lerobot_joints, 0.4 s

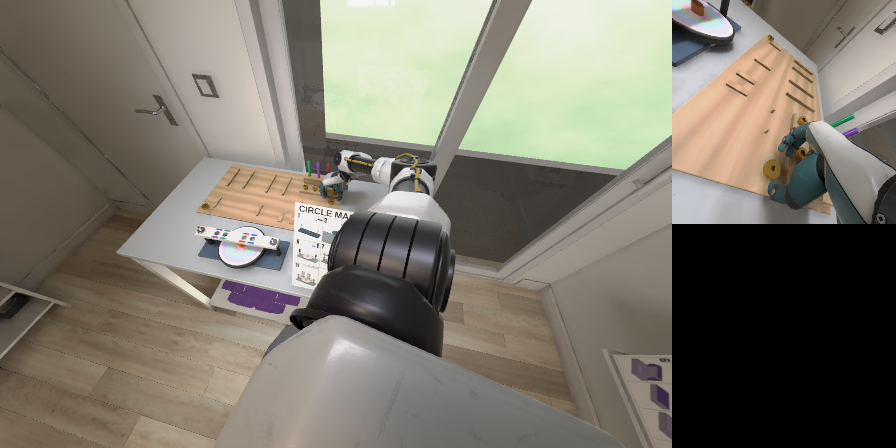R joints -12 65 58 105 -38 -51, 296 -680 850, 0 0 -100, 100 0 0, 46, tips 15 16 124, 23 77 125, 6 77 125, -10 40 66, -21 39 59. Torso joints 455. Base. Head -67 53. Camera 19 -76 1549, 23 -55 -80, -92 -39 0
{"j1.pos": -11.9, "j2.pos": 65.1, "j3.pos": 57.9, "j4.pos": 105.4, "j5.pos": -37.9, "j6.pos": -51.1, "grip.pos": 48, "thumb_x.pos": 14.8, "thumb_y.pos": 16.3, "thumb_z.pos": 124.2, "index_x.pos": 23.3, "index_y.pos": 77.2, "index_z.pos": 125.5, "middle_x.pos": 6.0, "middle_y.pos": 77.1, "middle_z.pos": 125.3, "ring_x.pos": -9.8, "ring_y.pos": 40.1, "ring_z.pos": 65.8, "little_x.pos": -21.4, "little_y.pos": 39.2, "little_z.pos": 59.4, "t1.pos": 454.8, "forward.pos": 0.0, "left.pos": 0.0, "turn_left.pos": 0.0, "pan.pos": -67.0, "tilt.pos": 53.1}

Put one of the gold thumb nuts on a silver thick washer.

{"j1.pos": -9.4, "j2.pos": 63.4, "j3.pos": 55.3, "j4.pos": 104.5, "j5.pos": -39.5, "j6.pos": -53.6, "grip.pos": 48, "thumb_x.pos": 15.0, "thumb_y.pos": 16.1, "thumb_z.pos": 124.0, "index_x.pos": 23.3, "index_y.pos": 77.0, "index_z.pos": 126.0, "middle_x.pos": 6.0, "middle_y.pos": 77.4, "middle_z.pos": 125.8, "ring_x.pos": -9.8, "ring_y.pos": 40.1, "ring_z.pos": 65.9, "little_x.pos": -21.2, "little_y.pos": 39.2, "little_z.pos": 59.5, "t1.pos": 454.8, "forward.pos": 0.0, "left.pos": -0.1, "turn_left.pos": 0.0, "pan.pos": -67.0, "tilt.pos": 53.0}
